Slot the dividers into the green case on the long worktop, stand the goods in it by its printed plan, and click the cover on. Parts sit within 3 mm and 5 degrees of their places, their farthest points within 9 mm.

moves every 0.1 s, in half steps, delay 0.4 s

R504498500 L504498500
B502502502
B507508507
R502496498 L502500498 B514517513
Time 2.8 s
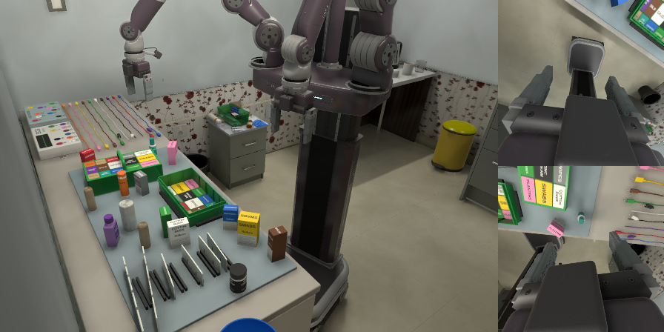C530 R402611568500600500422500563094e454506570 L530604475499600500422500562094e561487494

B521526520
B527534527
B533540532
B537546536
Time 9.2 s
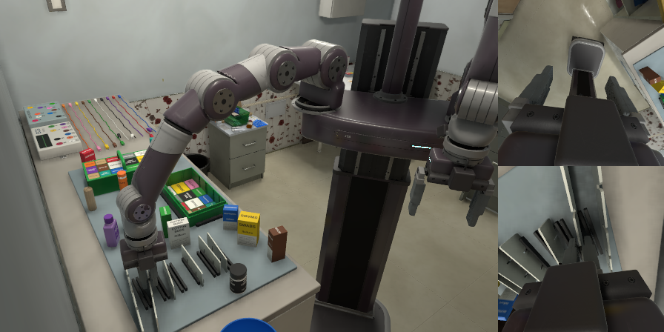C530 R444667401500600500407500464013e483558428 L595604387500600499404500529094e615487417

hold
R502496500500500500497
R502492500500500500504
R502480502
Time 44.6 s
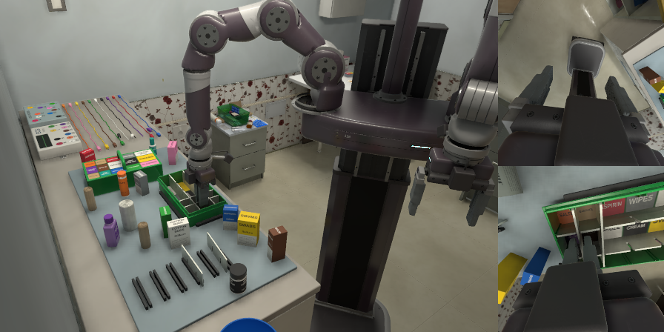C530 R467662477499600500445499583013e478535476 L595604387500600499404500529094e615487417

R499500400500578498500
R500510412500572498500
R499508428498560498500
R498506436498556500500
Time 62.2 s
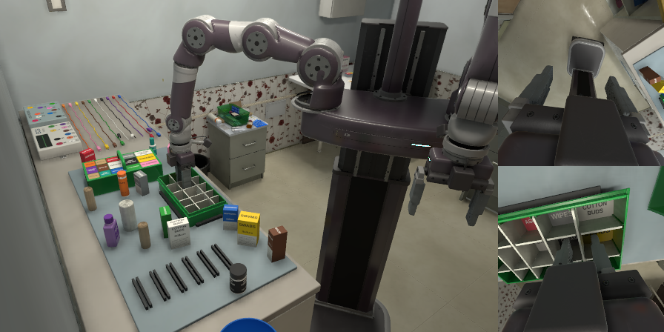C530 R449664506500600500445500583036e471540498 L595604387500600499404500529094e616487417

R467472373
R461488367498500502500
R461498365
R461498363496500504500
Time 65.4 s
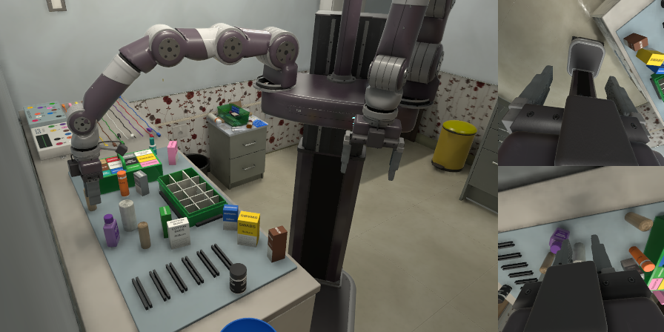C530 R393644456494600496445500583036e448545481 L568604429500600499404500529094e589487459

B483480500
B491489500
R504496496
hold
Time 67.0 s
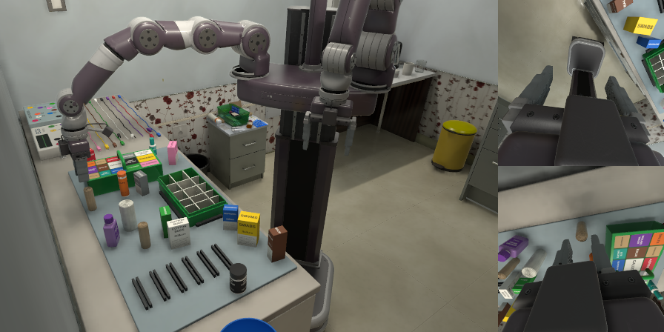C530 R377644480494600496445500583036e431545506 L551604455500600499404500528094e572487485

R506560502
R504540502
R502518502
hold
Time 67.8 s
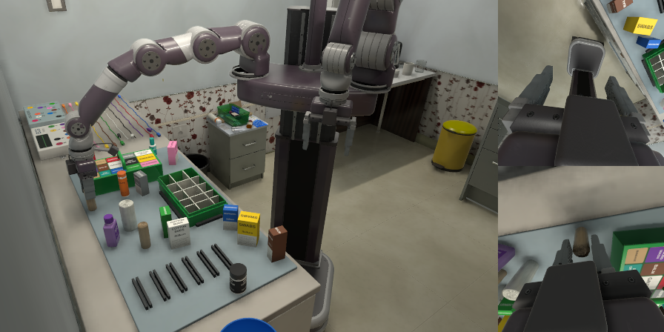C530 R378661481494600497445500583036e431559506 L551604455500600499404500528094e572487485

hold
hold
hold
hold
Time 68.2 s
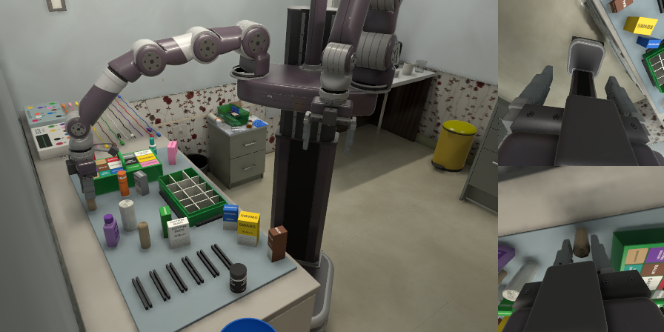C530 R378661481494600496445500584023e431559506 L551604455500600499404500528094e572487485

hold
R502494502
R502488502
R504472502
R508454501
R518426501
R536410500
R568420501
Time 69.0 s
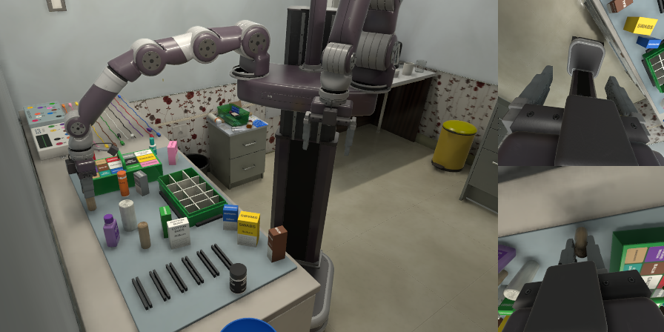C530 R378660481494600497445500584022e431558506 L551604455500600499404500528094e572487485

R598444501
R618472500
R628492501
R634504499
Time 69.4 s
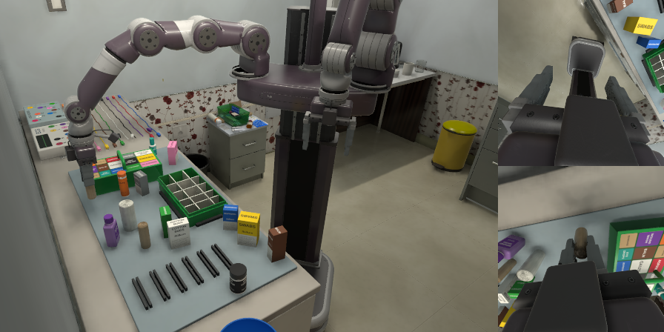C530 R381647481494600496445500584022e432542506 L551604455500600499404500528094e572487485

R636506499
R636508499500500496500
R636508499
R634506499498500496500
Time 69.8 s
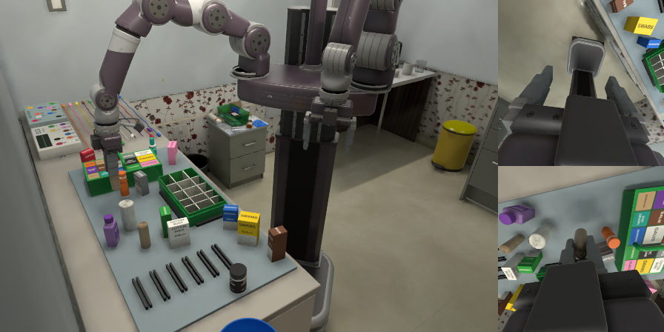C530 R403640480493600496445499584022e440523502 L551604455500600499404500528094e572487485

R636506499e555488452 Le500500502
R636506499e564494442 Le500500502
R634506499502500500500
R630508499502500502500
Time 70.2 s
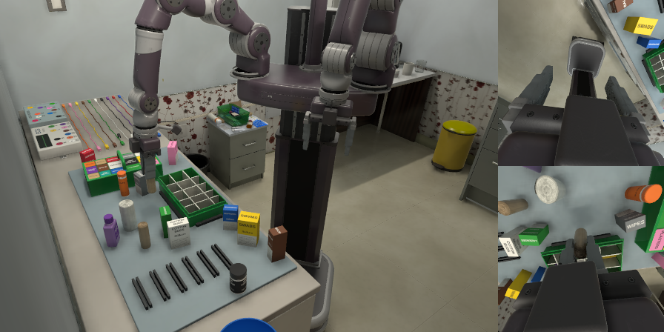C530 R430641479494600496445500584022e451517496 L551604455500600499404500528094e572487485

R620506498
R596504501
R564502500
R532502500
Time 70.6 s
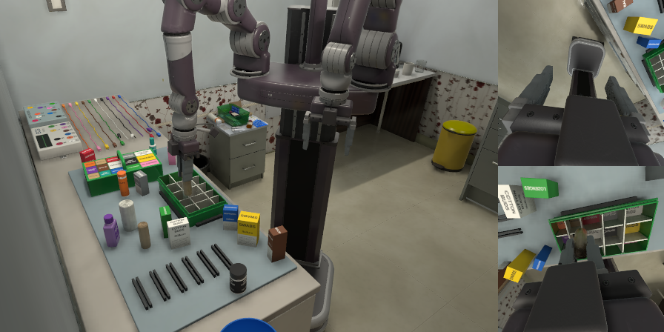C530 R458642479495600496445500584022e464515485 L551604455500600499404500528094e572487485

hold
hold
R500498502
hold
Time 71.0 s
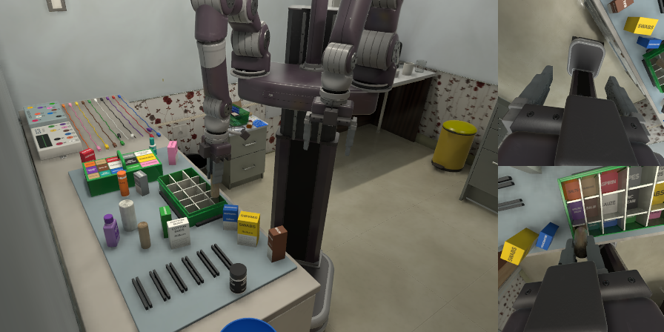C530 R477643478493600496445499584022e481516478 L552604455500600499404500528094e572487485

hold
R500506502 Le505506508
R498514504500498500500
R498518504
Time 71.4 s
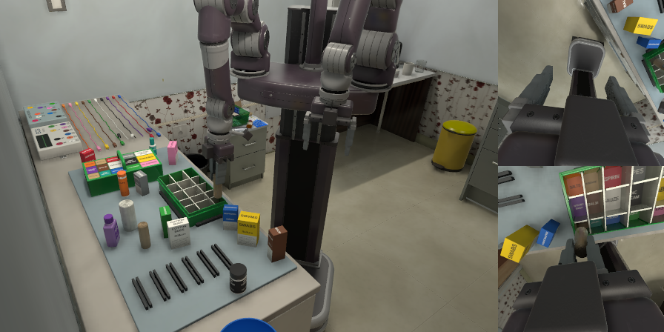C530 R478644478494600496445500584022e482516477 L551604455500600499404500528094e572487485

R500518502
hold
hold
R502498502
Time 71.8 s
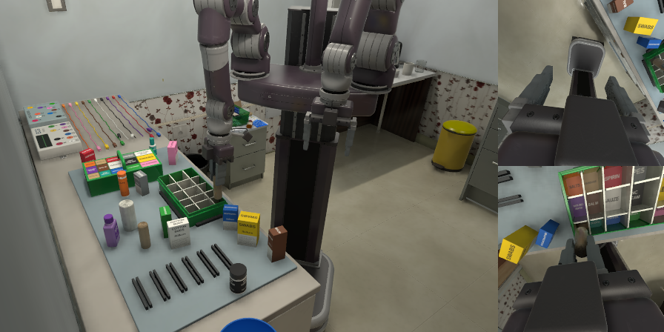C530 R478645479494600496445500583022e481518477 L552604455500600499404500528094e573488486

hold
hold
hold
R500500502
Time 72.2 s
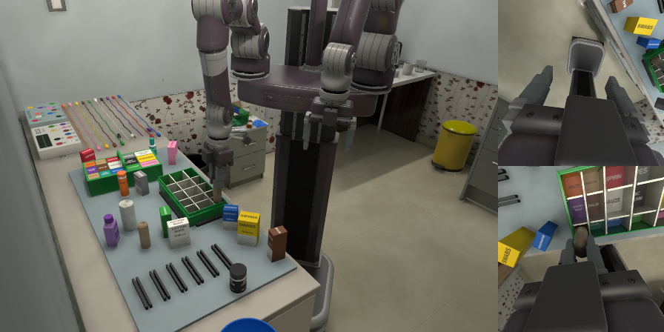C530 R478648478494600496445500583022e481520476 L551604455500600499404500528094e573488486

hold
hold
hold
R502510502
R500522502
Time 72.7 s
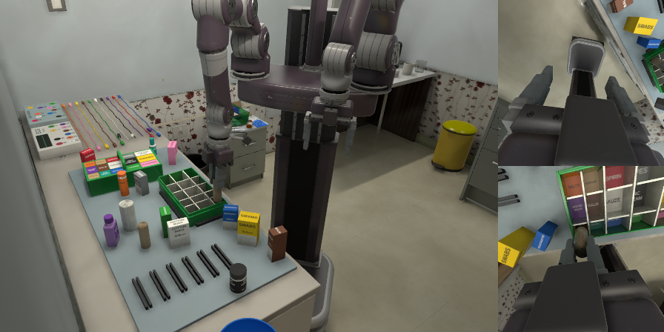C530 R478648479494600496445500583022e481521476 L551604455500600499404500528094e573488486

R500536502
R500542500498500502500
R502536500
R502522500
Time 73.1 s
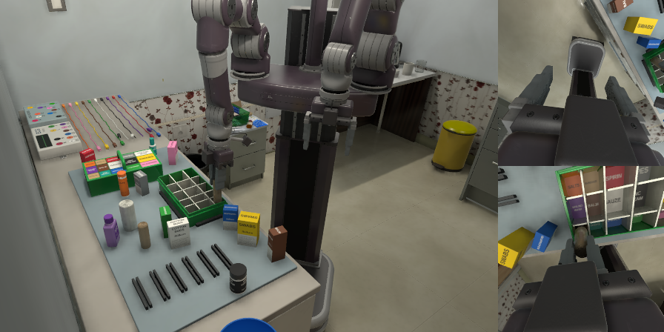C530 R478650479494600496445500583022e480521476 L551604455500600499404500528094e573488486

R502510502
hold
hold
hold
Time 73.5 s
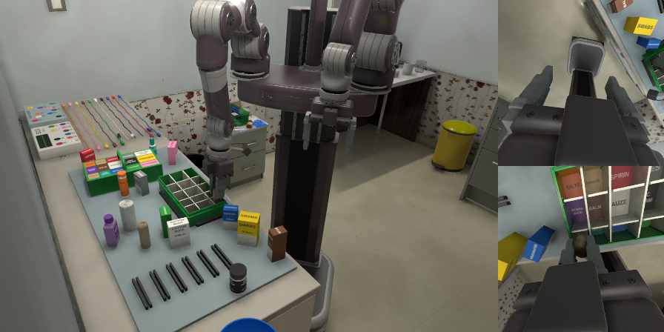C530 R478658479494600496445500583022e480530473 L551604455500600499404500528094e573488486

R500500502500500500514
hold
R500496502
R502488502
R502474502
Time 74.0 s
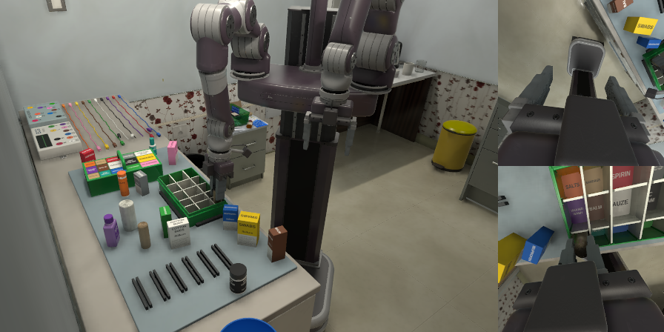C530 R478658479494600496445500583022e480531473 L551604455500600499404500528094e573488486

R500456498500502500500
R493432487
R484418475500504498500
R471434452498508494500
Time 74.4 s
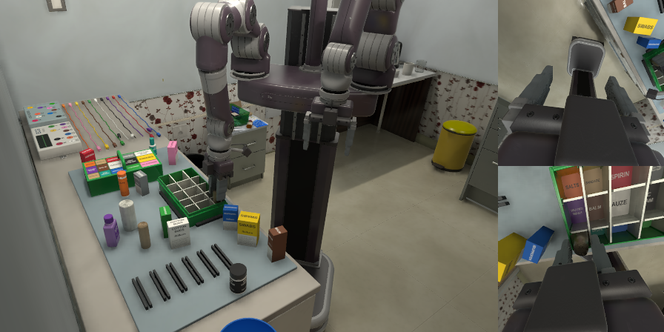C530 R478657479494600496445500583036e480531473 L551604455500600499404500528094e573488486

R458460435499510492500
R460484439500510494500
R473500458502508496500
R482506471502506500500
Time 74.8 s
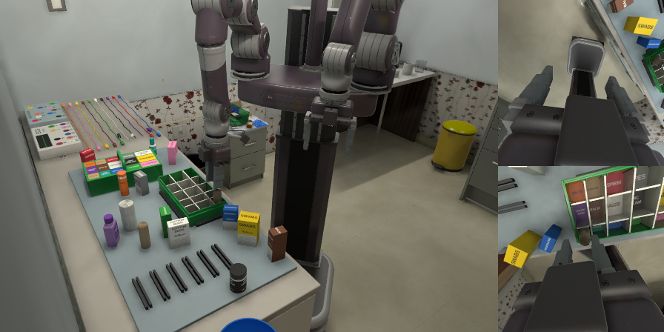C530 R476643475495600496447501585036e480518478 L552604455500600499404500528094e573488486

R482506475504504500500
R482504475504506500500
R482506473502506500500
R478508466502506500500
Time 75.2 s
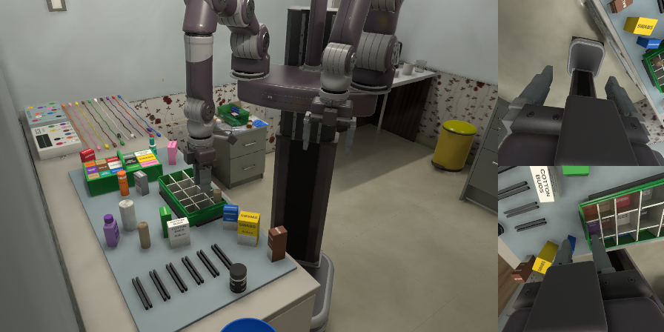C530 R468641464499600496452503588036e476514480 L551604455500600499404500528094e573488486

R460514439502510498500
R447520420502512498500
R453518429500510500500
R469510454500506500500
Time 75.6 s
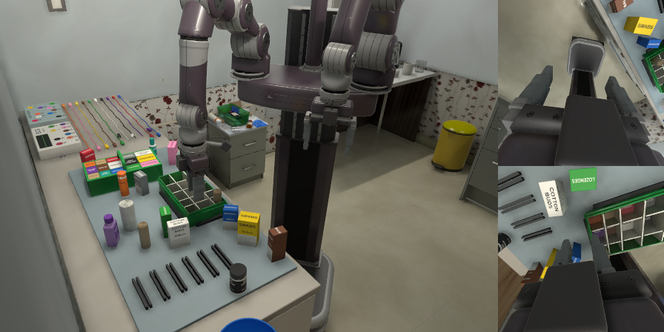C530 R464643458499600499456501590036e474518478 L551604455500600499404500528094e573488486

R487502479
hold
R502498502498500502500
hold
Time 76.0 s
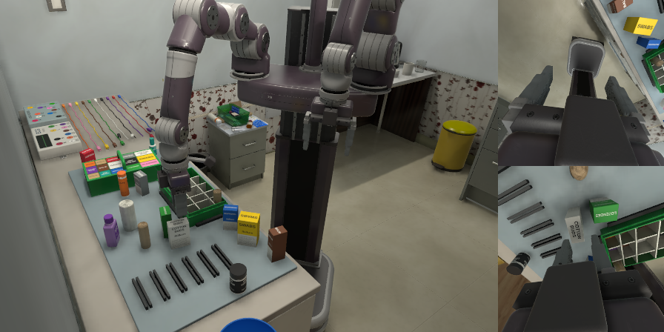C530 R455647444500600501462499593036e470527474 L551604455500600499404500528094e573488486

hold
R502510500
R502524500
R502540500
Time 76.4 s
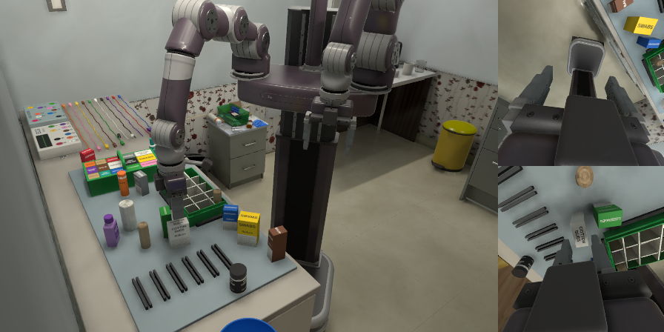C530 R453647442500600500463500593036e470529474 L551604455500600499404500528094e573488486

R502550500
R502544500
R502530502
R502514502
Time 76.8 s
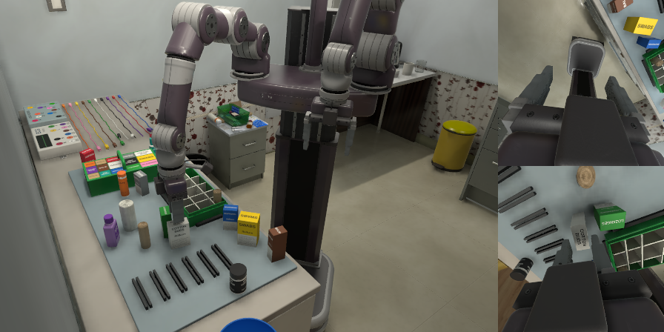C530 R454651442500600500463500593036e470531473 L551604455500600499404500528094e573488486

hold
hold
hold
hold
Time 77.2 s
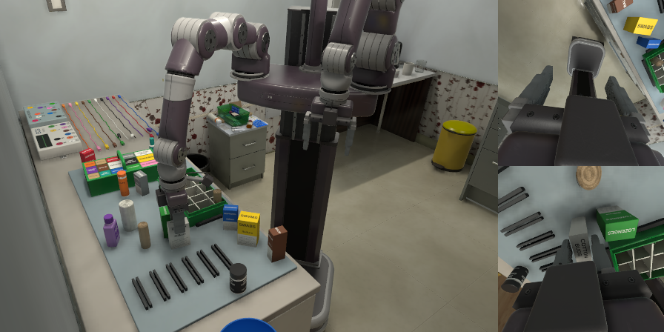C530 R454659442500600500463500593036e469539471 L551604455500600499404500528094e573488486

R500498500500500500497
R500498502500500500496
hold
R502498502500500500497
hold
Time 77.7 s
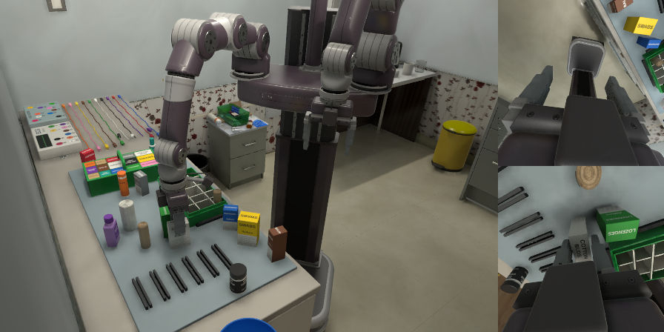C530 R454659442500600500463500593035e469540471 L551604455500600499404500528094e573488486

R502498500500500500497
hold
hold
hold
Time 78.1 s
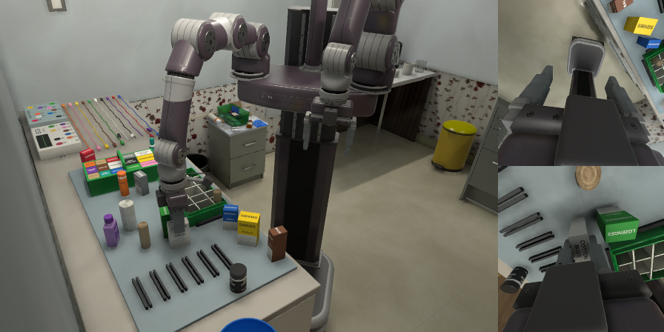C530 R454659442500600500463500593029e469540471 L551604455500600499404500528094e573488486

hold
R502494502
R502492502
R502480502
R502466502
R500438502
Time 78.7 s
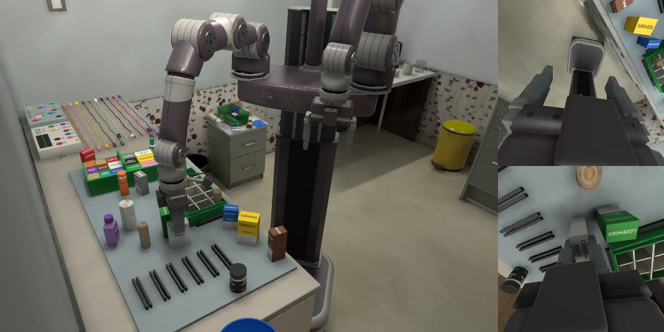C530 R454659442500600500463500593027e469540471 L551604455500600499404500528094e573488486

R500404502500498500500
R499388510500490500500
R494392528500478500500
R486418553500462500500
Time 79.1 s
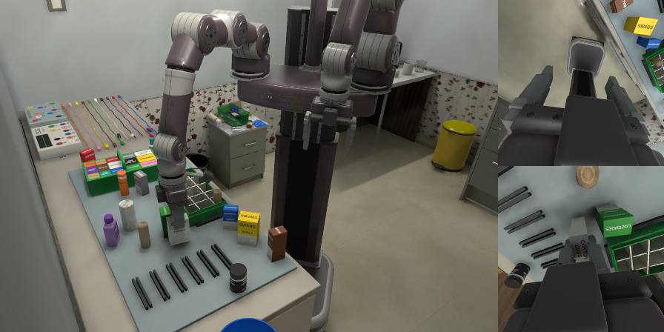C530 R454654442500600500463500593027e469536472 L551604455500600499404500528094e573488486

R479452577502444500500
R474486588502434500500
R472508590502428500500
R472518588502426500500
